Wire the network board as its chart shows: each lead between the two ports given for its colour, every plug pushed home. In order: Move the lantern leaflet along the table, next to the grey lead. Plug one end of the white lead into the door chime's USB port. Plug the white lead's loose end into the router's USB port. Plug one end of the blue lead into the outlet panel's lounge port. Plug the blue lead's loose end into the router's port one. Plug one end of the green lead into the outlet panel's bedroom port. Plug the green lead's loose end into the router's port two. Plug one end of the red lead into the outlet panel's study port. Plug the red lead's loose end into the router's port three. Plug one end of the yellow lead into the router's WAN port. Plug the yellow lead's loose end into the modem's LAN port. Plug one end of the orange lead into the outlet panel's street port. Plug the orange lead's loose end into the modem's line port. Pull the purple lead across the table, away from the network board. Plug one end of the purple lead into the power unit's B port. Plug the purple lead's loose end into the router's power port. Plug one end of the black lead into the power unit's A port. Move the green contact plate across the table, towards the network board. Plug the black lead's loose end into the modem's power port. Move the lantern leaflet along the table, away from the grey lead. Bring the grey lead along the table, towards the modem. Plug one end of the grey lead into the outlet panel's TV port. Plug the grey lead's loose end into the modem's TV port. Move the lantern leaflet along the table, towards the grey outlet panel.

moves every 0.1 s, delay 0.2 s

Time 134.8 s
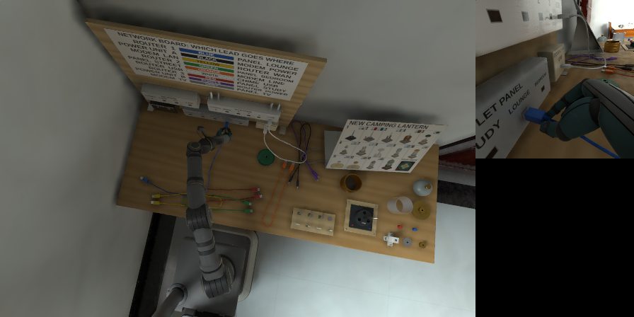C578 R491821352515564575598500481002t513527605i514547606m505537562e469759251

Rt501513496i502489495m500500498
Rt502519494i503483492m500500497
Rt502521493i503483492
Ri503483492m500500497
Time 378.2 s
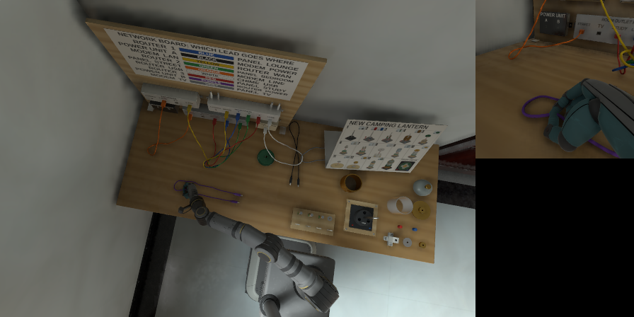C578 R439838283436576510516500599000t513534589i516541591m505538553e534774222

Rt499487499i499513499m500500505
Ri499506499m500500504
Ri500501500
Rt500499500
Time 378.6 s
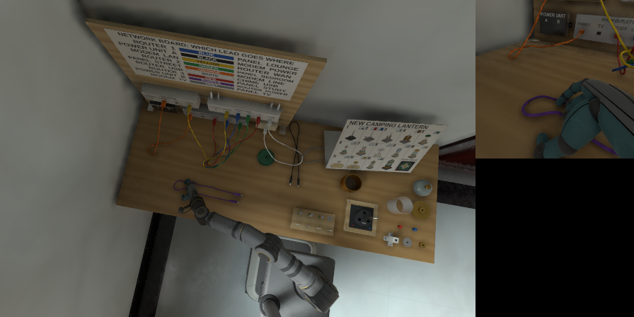C578 R439838283436576510516500599034t513508595i513572596m505537560e534774222

hold
hold
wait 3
R501491500
R501476500
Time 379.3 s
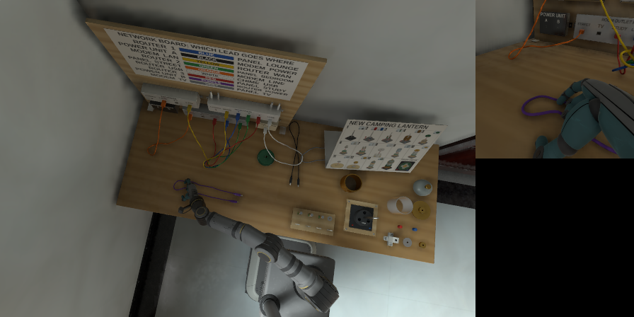C578 R439838283436576510516500599037t513505595i513573595m505537562e534774222

R501462500
R502456500
R502463500
hold
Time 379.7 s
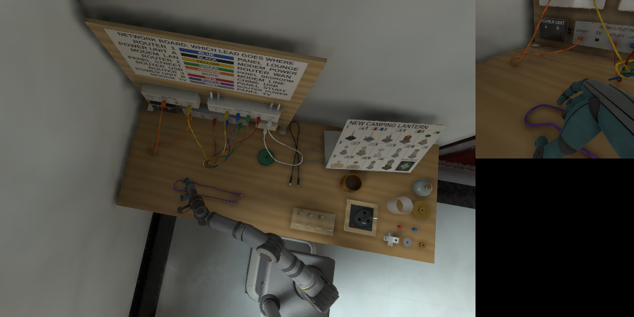C578 R439831283436576510516500599037t513505595i513573595m505537562e535771222

R501491500
hold
hold
hold
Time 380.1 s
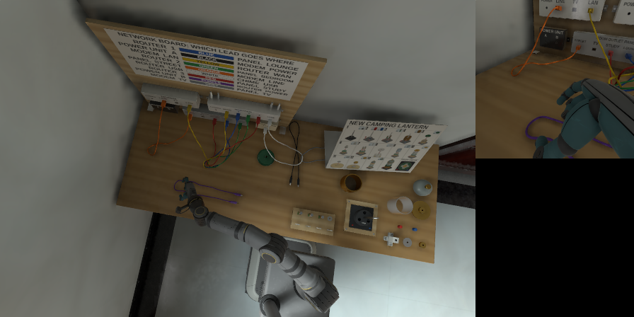C578 R440824283436576510516500599037t513505595i513573595m505537562e537765223

R507479504501500498500t500502498i500497497
R515462509502501495500t501508496i501492496
R532462519503502490500t501512496i501489496
R547479527503503484500t501510498i501493499
R558497532503504481500t500505499i500496499m500500499
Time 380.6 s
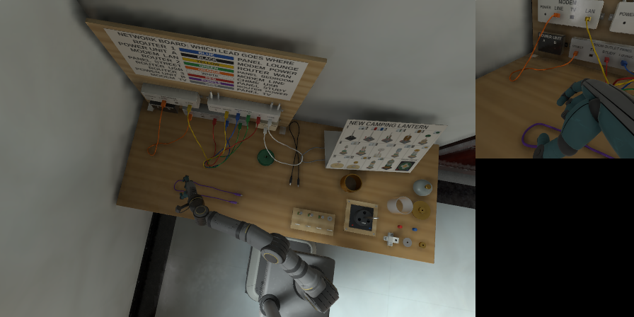C578 R442816285439578511516498599029t513510592i513567592m505537562e538763223

R563504532502504479500t500499500i500498500m499500500
R565506529502504479500t500501500i500497500m500500501
R566505527501504479500i500498500m500500501
R567505524501504479500t500501500
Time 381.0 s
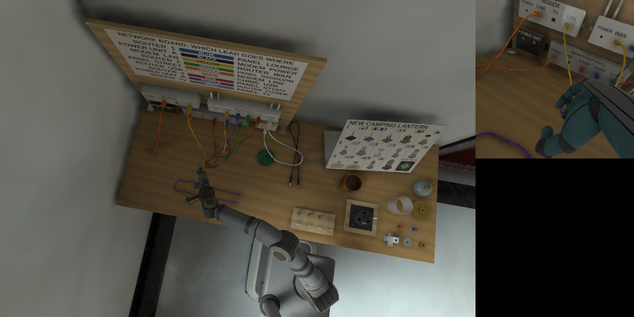C578 R461815295457589516519491598020t514516591i514561591m505537562e545756226

R568504522500504479500t500506498i501492498m500500498e518485502
R569503518499504479500t500501500i500500501m500500499
R570502515498504479500i500502501
R571502512497504479500m500500501
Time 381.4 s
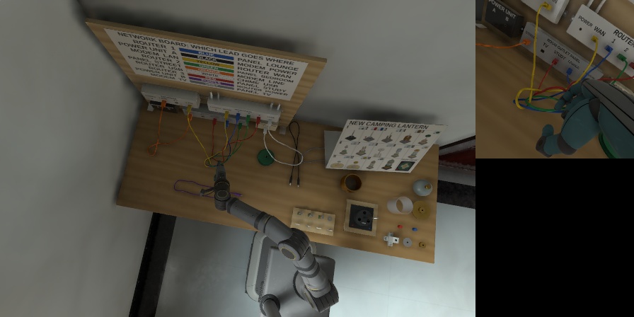C578 R484817302480596518521486597014t514520590i514556591m505537562e552751228

R571501510497504479500
R571500507496504479500
R571499504495503479500
R571498500494503479500
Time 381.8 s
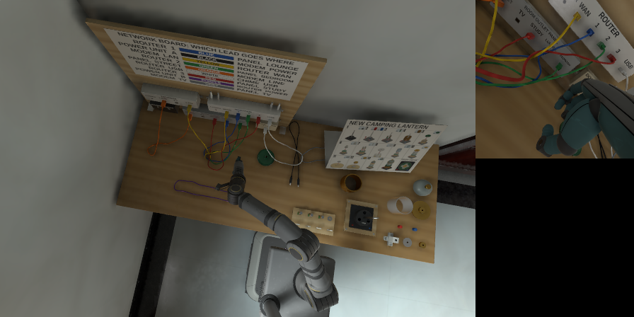C578 R508818306504599516521484596017t514519591i514560592m505537562e559746227

R571497498493503479500
R571496495492504479500
R571496492492504480500
R571495489491504480500
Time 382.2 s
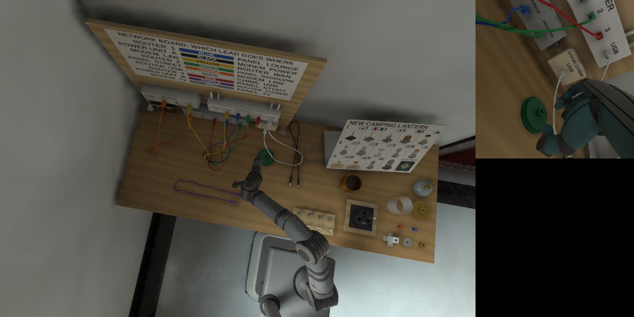C578 R532817306527596509521485597017t514519591i514560592m505537562e565741226

R570494486490504481500
R568492483489504481500
R567492480488504481500
R565491478488504481500
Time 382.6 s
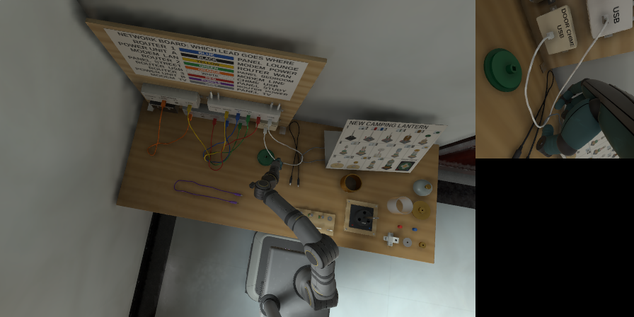C578 R556816302548588498522490597017t514519591i514560592m505537562e571736224

R560491477488504483500
R542493483492503488500
R523496491
hold
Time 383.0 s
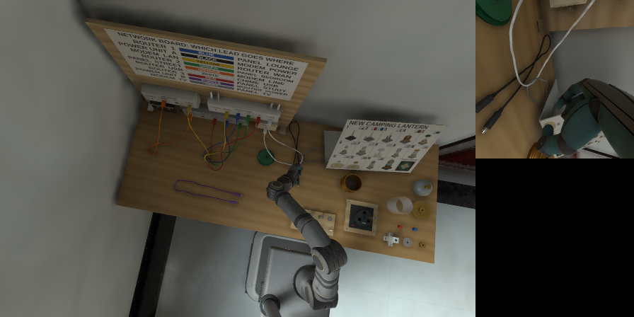C578 R577812294565575485525499597017t514519591i514560592m505537562e576732220

hold
hold
hold
B498505500
B494515500
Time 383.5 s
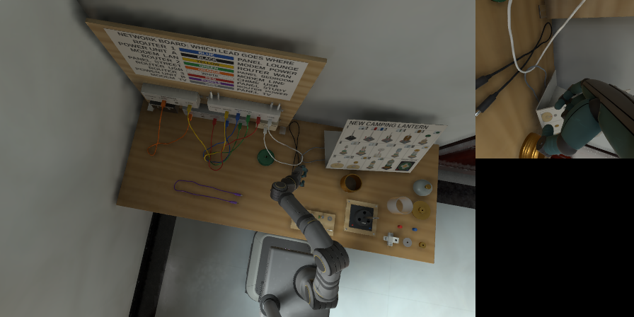C578 R581812293567572482526500597017t514519591i514560592m505537562e577731219

B489527500
B485538500
B481548500
B477556500
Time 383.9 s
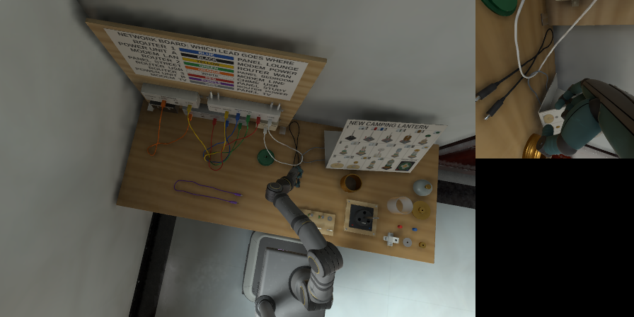C578 R574812291567572482526500597017t514519591i514560592m505537562e571731218

B475562500
B474565500
B473567500
B473567500
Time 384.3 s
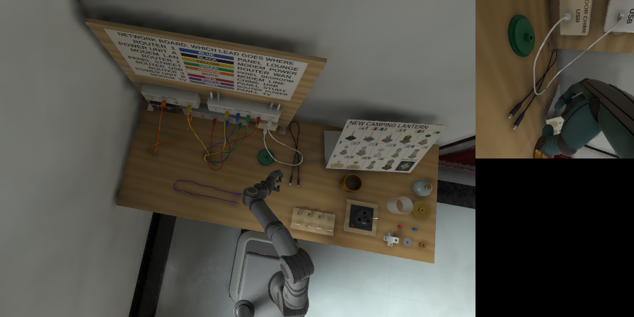C578 R550812287567572482526500597017t514519591i514560592m505537562e549731214

B474564500
B476559500
B479552500
B483544500
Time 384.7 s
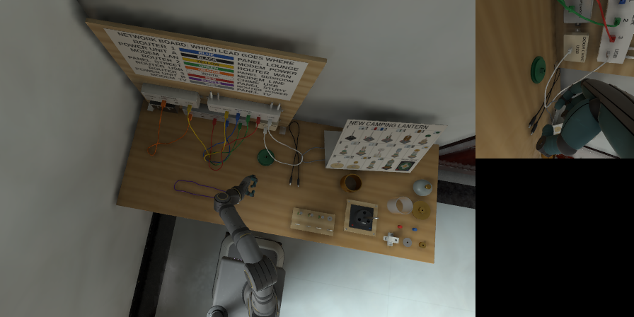C578 R522812282567572482526500597017t514519591i514560592m505537562e521731209

B487533501
B491522500
B495510500
hold
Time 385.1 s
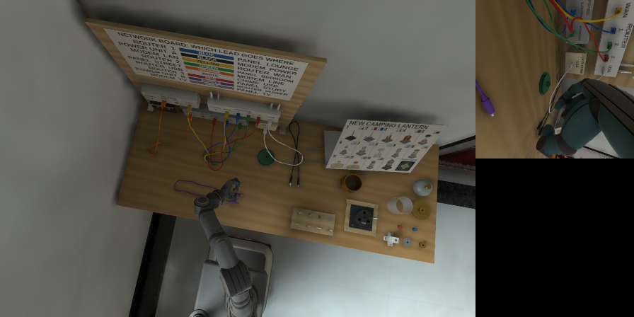C578 R504812278567572482526500597017t514519591i514560592m505537562e502731205

hold
hold
hold
hold
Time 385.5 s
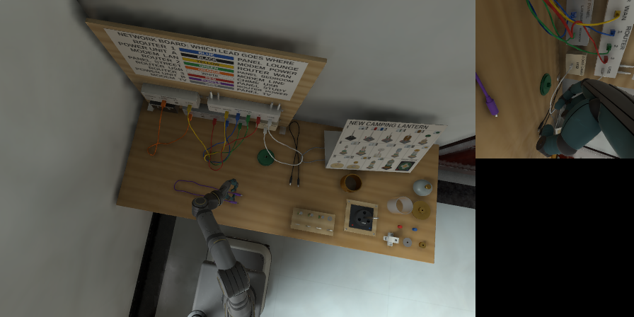C578 R503812278567572482526500597017t514519591i514560592m505537562e500731204

hold
R501520500
R501539500
R502554499
R503551499
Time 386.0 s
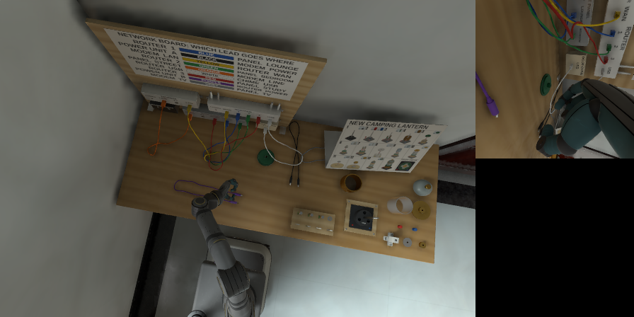C578 R503812278567572482526500597017t514519591i514560592m505537562e499732205

R502535499
hold
R501505500
hold
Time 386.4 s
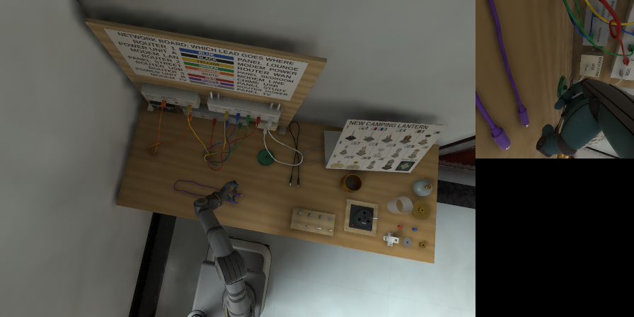C578 R504829278567572482526500597017t514519591i514560592m505537562e498739212

hold
R503509500t500502499i500498499
R505518500500501500500t501507498i501493497m500500498
R505523500t500502499i500497499m500500499
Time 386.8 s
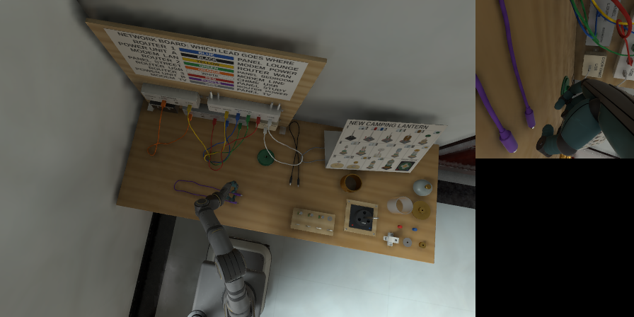C578 R504830278567572482526500597017t514519591i514560592m505537562e498739213

R505520500t501507498i501494498m500500498
R503515500t500499501i500500501m500500501
R503511500t500498501i499502501
hold
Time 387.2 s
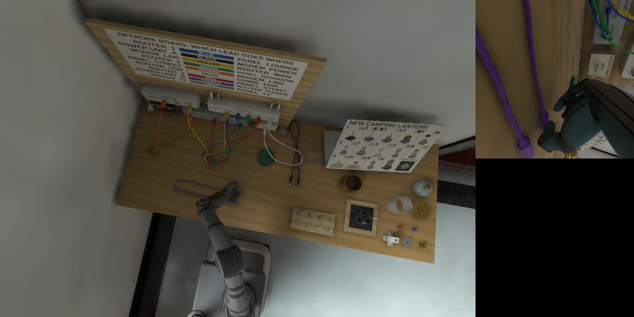C578 R505837278567572482527500596008t514525589i515554590m505537561e497743216

hold
R501501500
Ri500501501
hold
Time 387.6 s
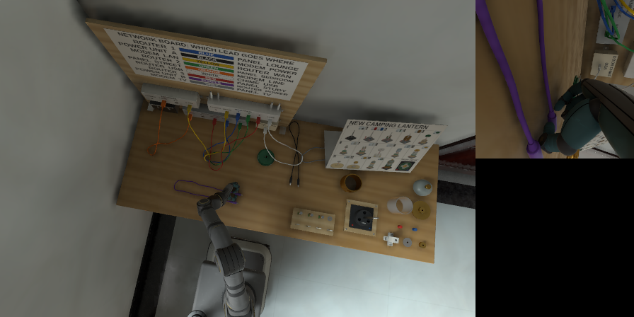C578 R506839278567572482527500596012t514522590i514557591m505536562e497744217

Rt501499501
Rt501504501i501496501
hold
Ri501495500
Rt501503500i501495500
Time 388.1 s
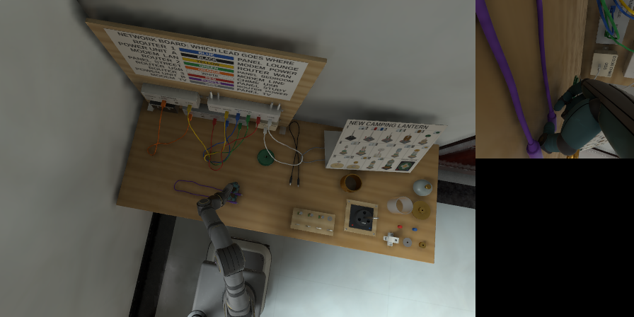C578 R505839278567572482527499596012t514522590i514556591m505536562e497744217

Ri500495500
Ri500495500
Rt500502500i500495500
Rt501503500i501495500
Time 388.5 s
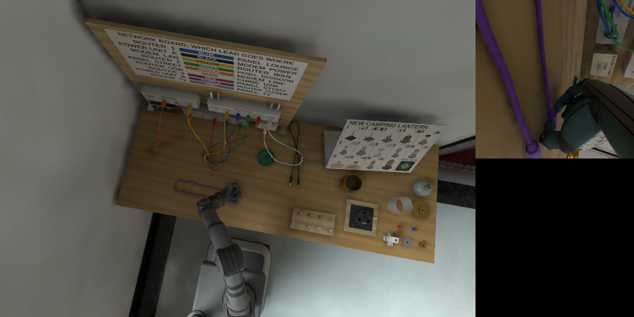C578 R506839278567572482527499596006t514526591i515552592m505536562e497744217

Rt501501500i501495500
Rt501501498i501497498
Rt501505497i501494496m500500498
Rt501508496i502492495m500500497
